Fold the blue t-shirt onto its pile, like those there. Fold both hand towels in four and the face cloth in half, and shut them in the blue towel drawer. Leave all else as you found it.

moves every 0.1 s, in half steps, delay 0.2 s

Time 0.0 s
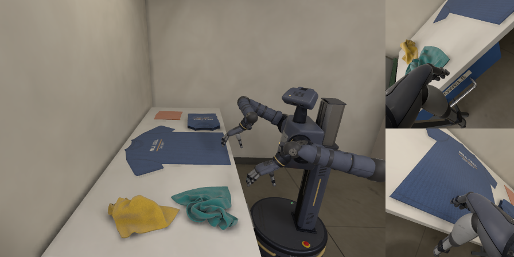C522 R564655562500600500402500519096t515488623i521606624m504606625r487607622l472604602e595604638 L582655463500600500598500481096t515512623i521394624m504394625r487393622l472396602e680615429

hold
E490497
E465489
E432478
E400468
E380462
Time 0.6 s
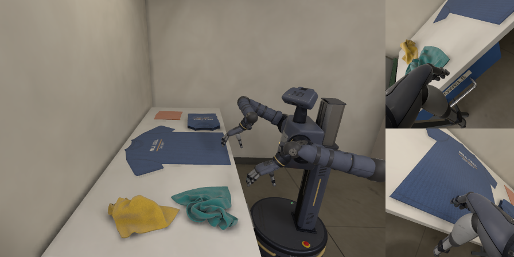C522 R564655562500600500402500519096t515488623i521606624m504606625r487607622l472604602e595604638 L582655463500600500598500481096t515512623i521394624m504394625r487393622l472396602e680615429

E377461
E393466
E424476
hold
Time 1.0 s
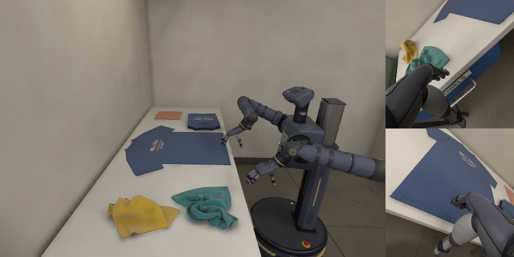C522 R564655562500600500402500519096t515488623i521606624m504606625r487607622l472604602e595604638 L582655463500600500598500481096t515512623i521394624m504394625r487393622l472396602e680615429

hold
hold
hold
hold
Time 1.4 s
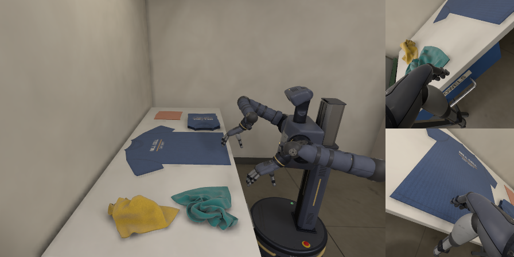C522 R564655562500600500402500519096t515488623i521606624m504606625r487607622l472604602e595604638 L582655463500600500598500481096t515512623i521394624m504394625r487393622l472396602e680615429

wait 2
R500498500 L500498500
R500492500e500492500 L500492500e500492500
R500484500e500484500 L500484500e500484500
R500476500e500476500 L500476500e500474500
R500468500e500468500 L500468500e500468500
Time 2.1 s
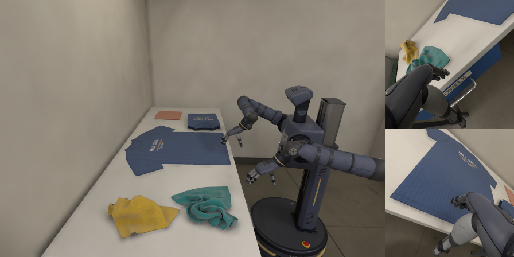C522 R564654562500600500402500519096t515488623i521606624m504606625r487607622l472604602e595603638 L582654463500600500598500481096t515512623i521394624m504394625r487393622l472396602e680615429

R500460500e500460500 L500460500e500462500
R502454500e500456500 L500454502e500458500
R502448502e502454500 L500446502e498458500
R500452502e502458502 L500452500e500460500
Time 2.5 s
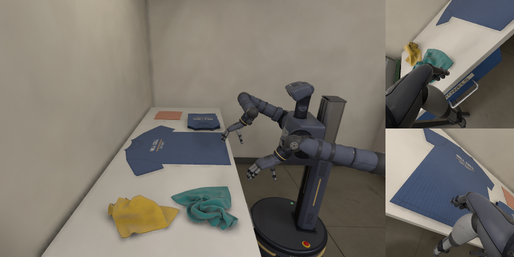C522 R564645562500600500402500519096t515488623i521606624m504606625r487607622l472604602e595594638 L582645463500600500598500481096t515512623i521394624m504394625r487393622l472396602e679606429

R498462500e500462500 L500462500e500462500
R500464500e498462500 L500464500e500462500
R500458500e500458500 L500458500e500460500
R500458500e500458500 L502458500e500460500
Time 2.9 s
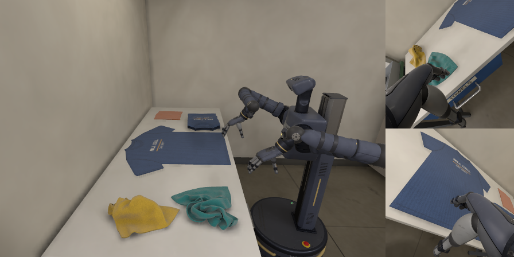C522 R564636562500600500402500519096t515488623i521606624m504606625r487607622l472604602e595585638 L582636463500600500598500481096t515512623i521394624m504394625r487393622l472396602e679597429

R500458500e500458500 L502458500e500458500
R500458500e500458500 L500458500e500456500
R500458500e500458500 L500460500e500458500
R500458500e500458500 L500458500e500458500
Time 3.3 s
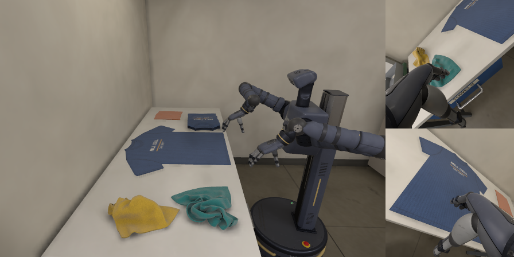C522 R564628562500600500402500519096t515488623i521606624m504606625r487607622l472604602e595578638 L582627463500600500598500481096t515512623i521394624m504394625r487393622l472396602e679591429

R502458500e500458500 L500458502e500458500
R500460500e500460500 L500460502e500458500
R500462502e500460500 L500462500e500460500
R500458502e500460500 L500458500e500458500
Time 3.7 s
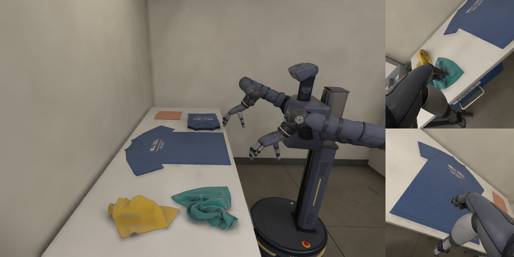C522 R564618562500600500402500519096t515488623i521606624m504606625r487607622l472604602e595567638 L582617463500600500598500481096t515512623i521394624m504394625r487393622l472396602e679579429

R500458500e500458500 L500458500e500458500
R500458500e500458500 L500456500e500458500
R500460500e500460500 L500458500e500460500
R500462500e500462500 L500462500e500460500
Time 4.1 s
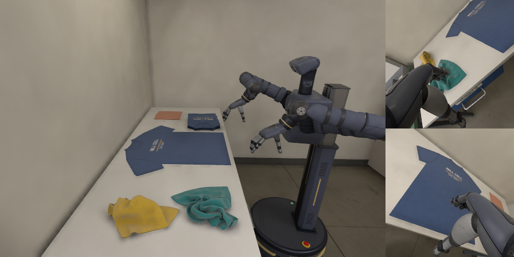C522 R564609562500600500402500519096t515488623i521606624m504606625r487607622l472604602e596558638 L582608463500600500598500481096t515512623i521394624m504394625r487393622l472396602e679570429

R500460500e500460500 L500462500e500462500
R500462500e500460500 L500462500e500460500
R500458500e500460500 L500458502e500460500
R502460500e500460500 L500460502e500460500
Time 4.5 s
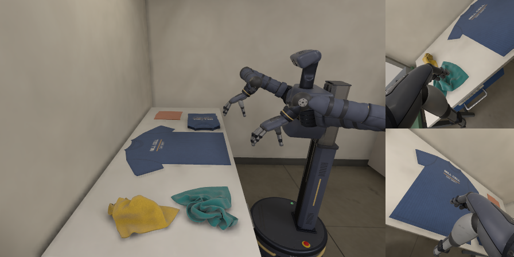C522 R564600562500600500402500519096t515488623i521606624m504606625r487607622l472604602e596550638 L582600463500600500598500481096t515512623i521394624m504394625r487393622l472396602e679562429

R500462500e500460500 L500462500e500462500
R500462500e500462500 L500462500e500462500
R500462500e500464500 L500462500e500462500
R500464502e498464500 L500464500e500462500
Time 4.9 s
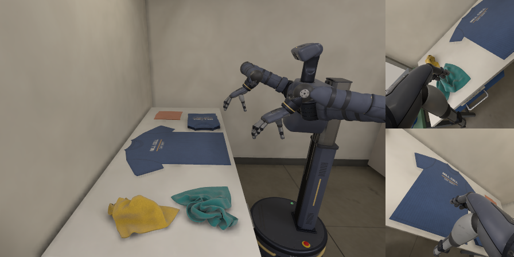C522 R564592562500600500402500519096t515488623i521606624m504606625r487607622l472604602e596541638 L582592463500600500598500481096t515512623i521394624m504394625r487393622l472396602e679553429

R500462502e498460500 L500462500e502460500
R500464500e498460500 L500462502e502458500
R500470500e498464500 L500468500e502458502
R502478500e498474500 L500478500e502470502
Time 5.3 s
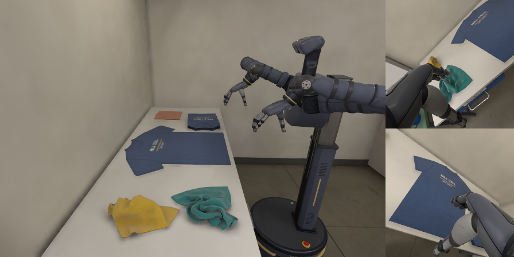C522 R564584562500600500402500519096t515488623i521606624m504606625r487607622l472604602e595533638 L582584463500600500598500481096t515512623i521394624m504394625r487393622l472396602e679545429

R500486500e500484500 L500486500e502484500
R500492500
hold
hold
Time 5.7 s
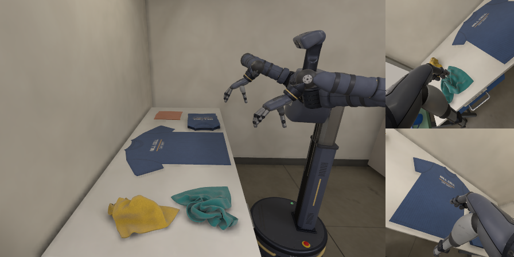C522 R564581562500600500402500519096t515488623i521606624m504606625r487607622l472604602e595529638 L582580463500600500598500481096t515512623i521394624m504394625r487393622l472396602e680540429

hold
R515496538
R533492575
R540490592
R540490592
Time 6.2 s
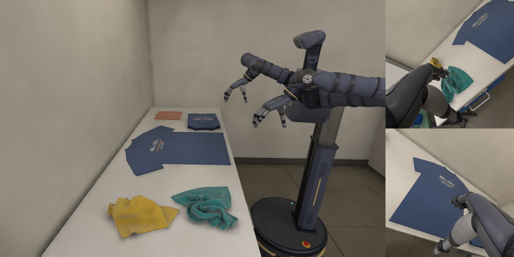C522 R566580567500600500402500519096t515488623i521606624m504606625r487607622l472604602e598529646 L581581463500600500598500481096t515512623i521394624m504394625r487393622l472396602e680540429

R538492590 L502498502
R537492587
R539492586
R539490586
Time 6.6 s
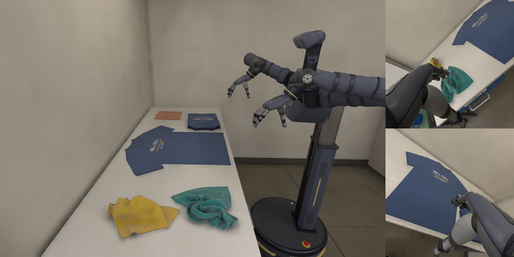C522 R575578586500600500402500519096t515488623i521606624m504606625r487607622l472604602e610531665 L582580464500600500598500481096t515512623i521394624m504394625r487393622l472396602e680540429

R540490588
R538492588
R538492588e603526568
R538492588
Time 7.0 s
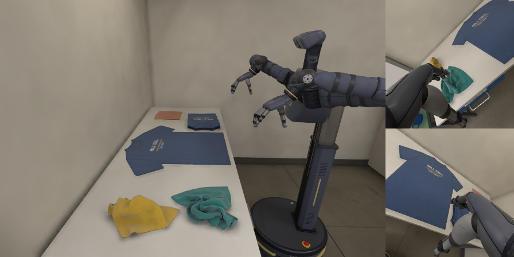C522 R583576605500600500402500519096t515488623i521606624m504606625r487607622l472604602e628536682 L582580463500600500598500481096t515512623i521394624m504394625r487393622l472396602e680540429

R539490586
R539490586
R538492588
R538492588
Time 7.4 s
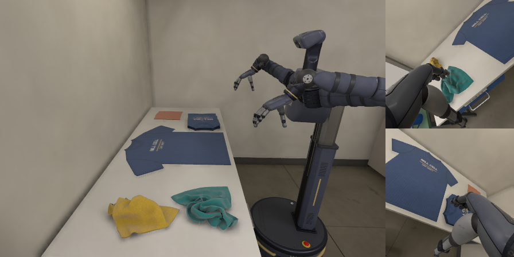C522 R592575624500600500402500519096t515488623i521606624m504606625r487607622l472604602e652544693 L582580463500600500598500481096t515512623i521394624m504394625r487393622l472396602e680540429

R540492588
R538490588
R537492587
R537492587
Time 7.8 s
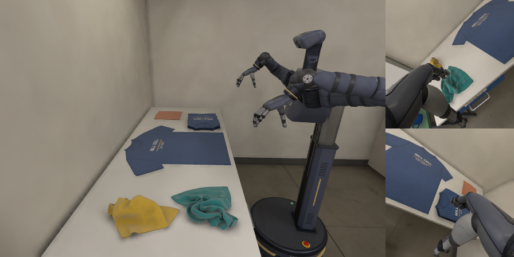C522 R600573643500600500402500519096t515488623i521606624m504606625r487607622l472604602e677555695 L582580463500600500598500481096t515512623i521394624m504394625r487393622l472396602e680540429

R538492588e575542479
R540490588e565542479
R540490588e555538479
R536494581
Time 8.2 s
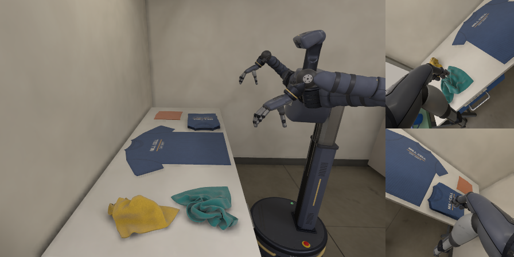C522 R607571660500600500402500519096t515488623i521606624m504606625r487607622l472604602e691562692 L582580463500600500598500481096t515512623i521394624m504394625r487393622l472396602e680540429

R522496551
hold
hold
R498500498
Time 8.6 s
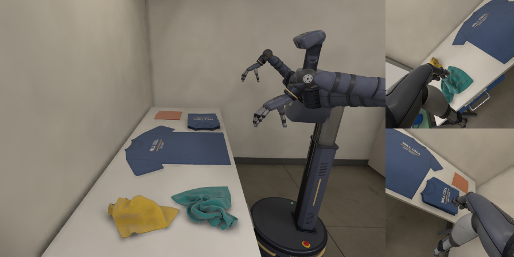C522 R614570676500600500402500519096t515488623i521606624m504606625r487607622l472604602e701568688 L582580464500600500598500481096t515512623i521394624m504394625r487393622l472396602e680540429

E500502
E500519
E500548
E500580
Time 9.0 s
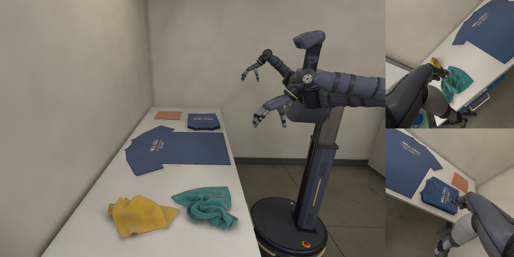C522 R614570676500600500402500519096t515488623i521606624m504606625r487607622l472604602e701568688 L582580463500600500598500481096t515512623i521394624m504394625r487393622l472396602e680540429

E500602
E500604
E500586
E500554
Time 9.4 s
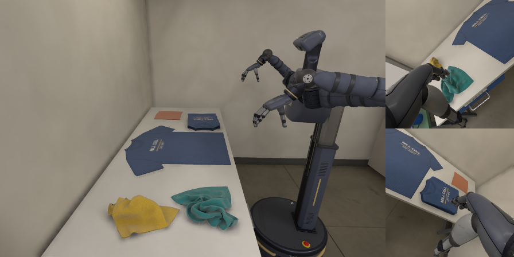C522 R614570676500600500402500519096t515488623i521606624m504606625r487607622l472604602e701568688 L582580463500600500598500481096t515512623i521394624m504394625r487393622l472396602e680540429

hold
hold
hold
hold
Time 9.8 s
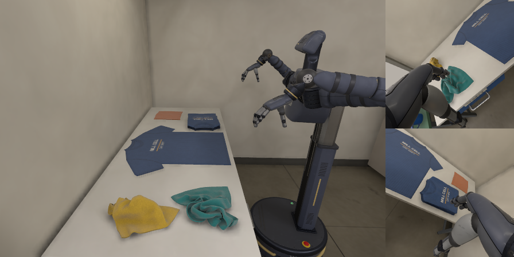C522 R614570676500600500402500519096t515488623i521606624m504606625r487607622l472604602e701568688 L582580463500600500598500481096t515512623i521394624m504394625r487393622l472396602e680540429

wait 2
B500500499
B500500491
B500500477
L498500502 B500500460
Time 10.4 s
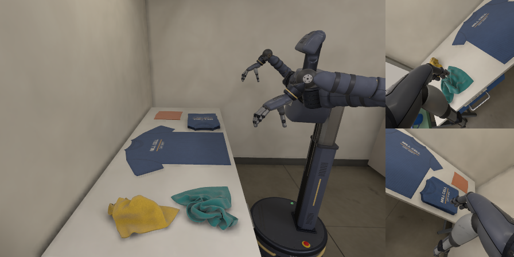C522 R614570676500600500402500519096t515488623i521606624m504606625r487607622l472604602e701568688 L582580464500600500598500481096t515512623i521394624m504394625r487393622l472396602e680540429

R502500502 B500500447
B500500437
R502500501 B500500431
L500500500 B500500428
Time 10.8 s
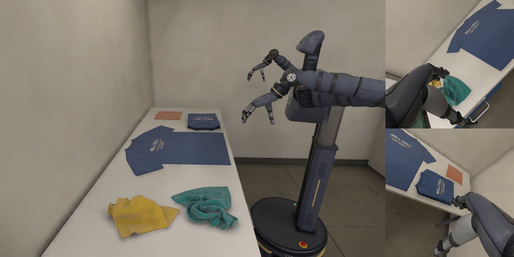C522 R634570684500600500406500534096t515488623i521606624m504606625r487607622l472604602e721568683 L569580479500600500594500466096t515512623i521394624m504394625r487393622l472396602e660540430

B500500429
B500500433
B500500440
B500500451
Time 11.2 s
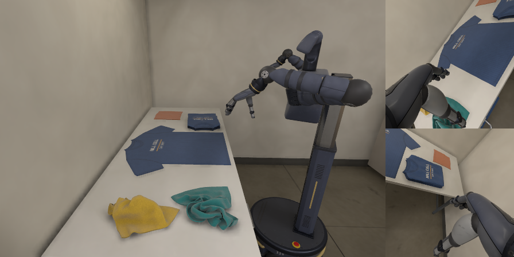C522 R659570689500600500414500551096t515488623i521606624m504606625r487607622l472604602e741568673 L557580500500600500586500449096t515512623i521394624m504394625r487393622l472396602e640540434

B500500465
B500500481
R497500500 L500500497 B502500494
R496500498 B508500500
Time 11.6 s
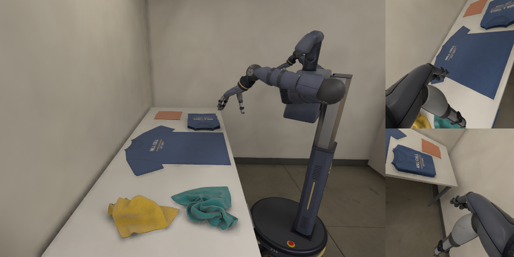C522 R677570690500600500422500562096t515488623i521606624m504606625r487607622l472604602e760568661 L550580517500600500578500438096t515512623i521394624m504394625r487393622l472396602e621540441

R496500501 B518500501
B528500500
B538500500
L494502505 B547500500
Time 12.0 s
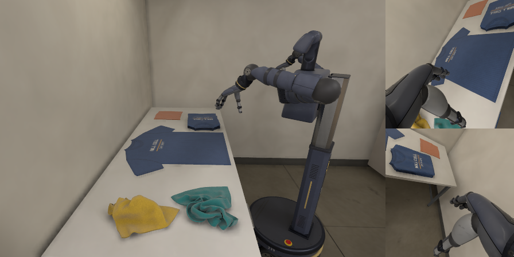C522 R673569692500600500422500562096t515488623i521606624m504606625r487607622l472604602e757568663 L547580519500600500578500438096t515512623i521394624m504394625r487393622l472396602e618540443

B554500500
B559500500
B564500500
B567500500
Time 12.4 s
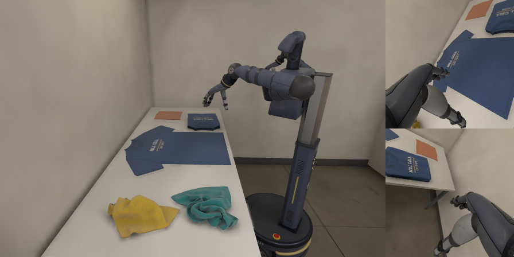C522 R654570708500600500422500562096t515488623i521606624m504606625r487607622l472604602e737568679 L527580534500600500578500438096t515512623i521394624m504394625r487393622l472396602e598540459

B569500499
B569500499
B567500500
B563500500
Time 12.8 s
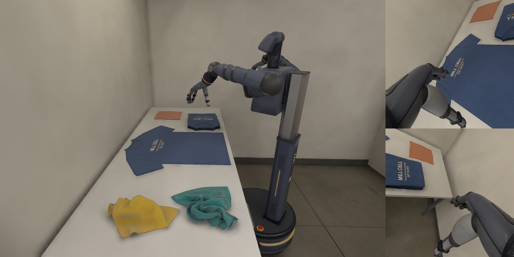C522 R631570727500600500422500562096t515488623i521606624m504606625r487607622l472604602e714568698 L504580553500600500578500438096t515512623i521394624m504394625r487393622l472396602e575540478

B559500500
B553500499
B545500500
B536500500
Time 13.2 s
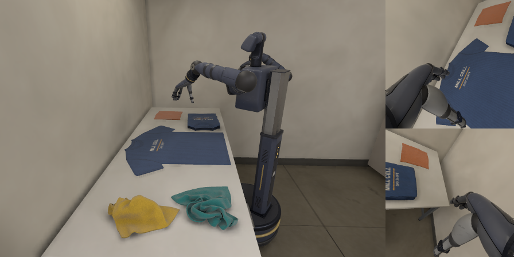C522 R613570741500600500422500562096t515488623i521606624m504606625r487607622l472604602e698568710 L486580568500600500578500438096t515512623i521394624m504394625r487393622l472396602e559540490

B527500500
B517500500
hold
B501500503
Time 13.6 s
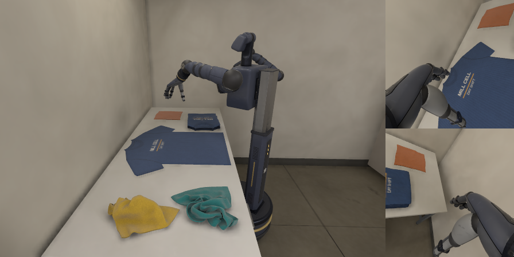C522 R601570751500600500422500562096t515488623i521606624m504606625r487607622l472604602e684568721 L474580577500600500578500438096t515512623i521394624m504394625r487393622l472396602e545540501

B500500509
B500500517
B499500524
R496500501 B500500530
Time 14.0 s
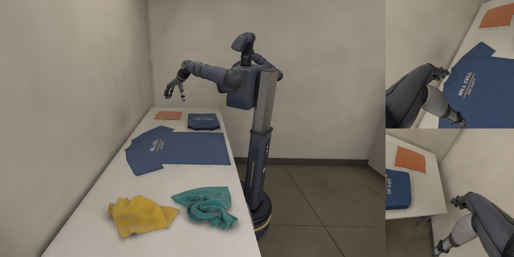C522 R598570750500600500420500560096t515488623i521606624m504606625r487607622l472604602e681568723 L476580574500600500580500440096t515512623i521394624m504394625r487393622l472396602e548540500

L500500497 B500500536
B500500542
B500500548
B500500553
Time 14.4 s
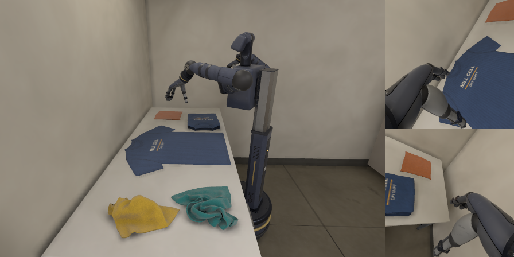C522 R584570749500600500414500552096t515488623i521606624m504606625r487607622l472604602e669568731 L480580561500600500586500448096t515512623i521394624m504394625r487393622l472396602e560540496

R497500499 L500500500 B500500559
R497500499 B500500564
L501500497 B500500568
B500500571
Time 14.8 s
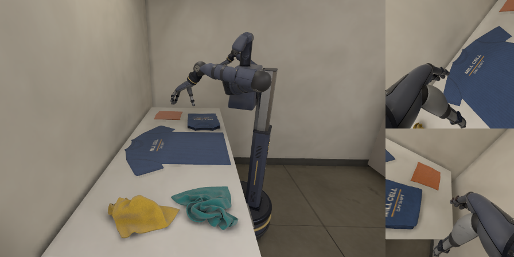C522 R564570746500600500408500539096t515488623i521606624m504606625r487607622l472604602e654568739 L490580544500600500592500461096t515512623i521394624m504394625r487393622l472396602e576540492

B500500575
B500500579
B500500581
B500500583
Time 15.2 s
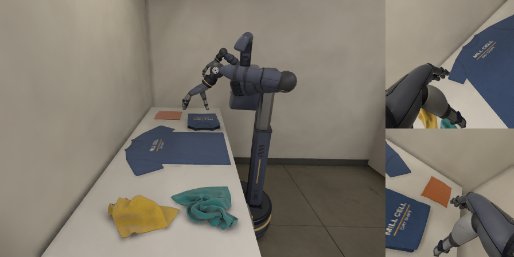C522 R536570735500600500402500518096t515488623i521606624m504606625r487607622l472604602e627568749 L508580522500600500598500482096t515512623i521394624m504394625r487393622l472396602e602541490

B500500584
B500500586
R500500500 B500500586
B500500586
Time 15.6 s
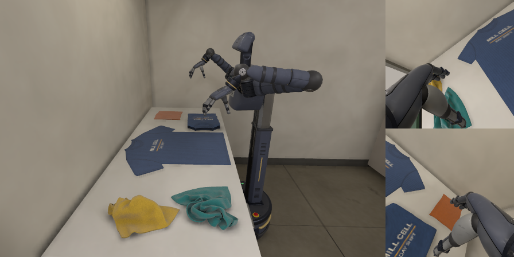C522 R505570713500600500401500489096t515488623i521606624m504606625r487607622l472604602e584568751 L537580500500600500599500511096t515512623i521394624m504394625r487393622l472396602e641541497

B500500585
B500500584
B500500582
B500500580
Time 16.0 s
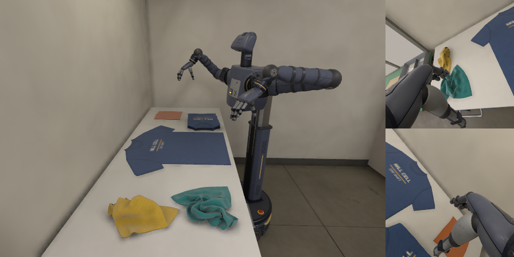C522 R483570686500600500406500465096t515488623i521606624m504606625r487607622l472604602e550568743 L568580489500600500594500535096t515512623i521394624m504394625r487393622l472396602e669541512

B500500577
B500500573
B500500569
B500500565
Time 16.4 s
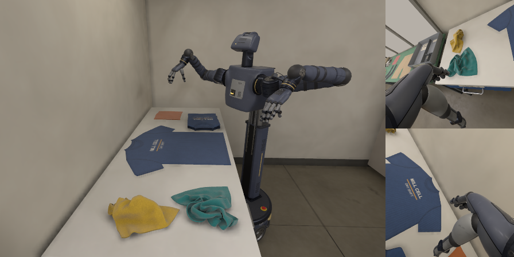C522 R470570657500600500417500444096t515488623i521606624m504606625r487607622l472604602e522568728 L598580485500600500583500556096t515512623i521394624m504394625r487393622l472396602e691541531

B500500561
B500500556
B500500550
B500500544
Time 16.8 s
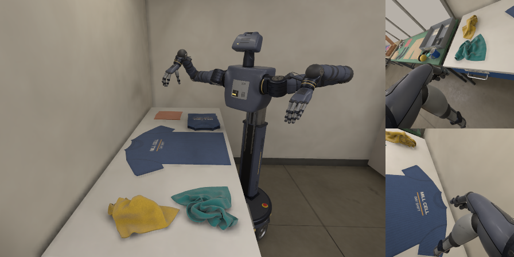C522 R464570633500600500429500430096t515488623i521606624m504606625r487607622l472604602e502568712 L622580487500600500571500570096t515512623i521394624m504394625r487393622l472396602e705541549

R500500503 L499500501 B500500539
B500500533
B500500526
L499500498 B500500519
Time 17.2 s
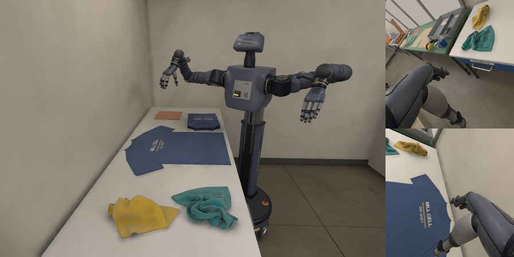C522 R463570617500600500438500422096t515488623i521606624m504606625r487607622l472604602e492568700 L637580491500600500562500578096t515512623i521394624m504394625r487393622l472396602e712541562

B500500512
R500500503 L497500500
hold
hold
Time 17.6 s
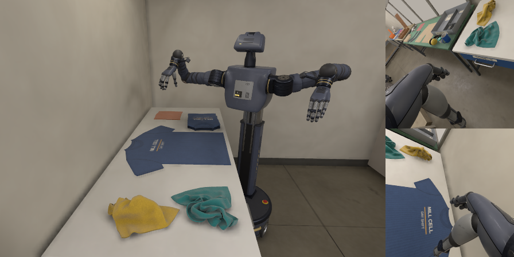C522 R463570612500600500441500419096t515488623i521606624m504606625r487607622l472604602e488568696 L642580492500600500559500581096t515512623i521394624m504394625r487393622l472396602e714540567

hold
hold
E499500
E486495
E458486
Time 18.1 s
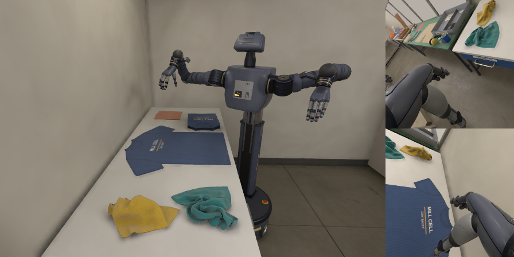C522 R463570612500600500441500419096t515488623i521606624m504606625r487607622l472604602e489568696 L641580492500600500559500581096t515512623i521394624m504394625r487393622l472396602e714540566

E425475
E400466
E392464
E405468
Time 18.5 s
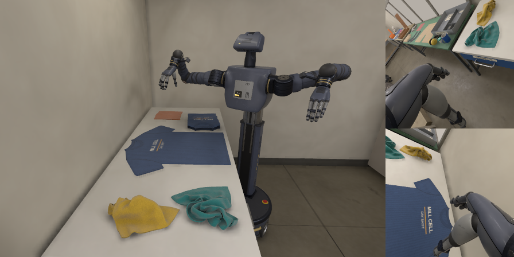C522 R463570612500600500441500419096t515488623i521606624m504606625r487607622l472604602e489568696 L641580492500600500559500581096t515512623i521394624m504394625r487393622l472396602e714540566

E435479
hold
hold
hold
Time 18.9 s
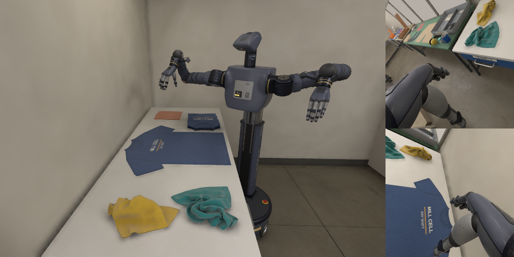C522 R463570612500600500441500419096t515488623i521606624m504606625r487607622l472604602e489568696 L641580492500600500559500581096t515512623i521394624m504394625r487393622l472396602e714540566

hold
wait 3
R501500498
R505502493498500495500
R511506487495500490500
